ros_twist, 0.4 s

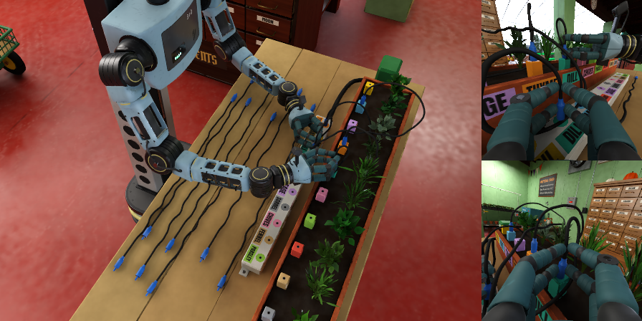R 656 -108 160, 70 71 2, 70 -69 18, 1, tips 18 -1 129, 19 16 131, -19 12 130, -19 -11 130. L 570 2 78, 71 -71 0, -71 -71 0, 2, tips 18 7 132, 19 -11 132, -19 -13 130, -19 10 130. Base. Camera 753 -911 1202, -26 53 -81, 90 43 0

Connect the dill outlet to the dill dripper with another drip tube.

right_twist: {linear: {x: -0.001, y: 0.000, z: 0.001}, angular: {x: 0.00, y: 0.00, z: 0.00}}
right_gripper: {position: 0.000}
right_thumb: {thumb_x: 0.000, thumb_y: 0.000, thumb_z: 0.000}
right_index: {index_x: 0.000, index_y: 0.000, index_z: 0.000}
right_middle: {middle_x: 0.000, middle_y: 0.000, middle_z: 0.000}
right_ring: {ring_x: 0.000, ring_y: 0.000, ring_z: 0.000}
left_twist: {linear: {x: -0.001, y: -0.002, z: -0.030}, angular: {x: 0.00, y: 0.00, z: 0.00}}
left_gripper: {position: 0.000}
left_thumb: {thumb_x: 0.000, thumb_y: 0.000, thumb_z: 0.000}
left_index: {index_x: 0.000, index_y: 0.000, index_z: 0.000}
left_middle: {middle_x: 0.000, middle_y: 0.000, middle_z: 0.000}
left_ring: {ring_x: 0.000, ring_y: 0.000, ring_z: 0.000}
cmd_vel: {linear: {x: 0.000, y: 0.000}, angular: {z: 0.000}}
